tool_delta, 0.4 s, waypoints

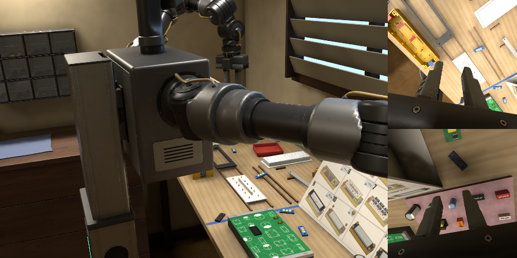R 438 535 645, -4 99 16, 19 16 -97, 31. L 124 329 1407, 1 100 0, 82 -1 -57, 29. Base. Camera 1415, -2 32 95, 100 6 0

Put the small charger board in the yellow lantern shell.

R591528527513501500500 L501500501500500500500 B500500500
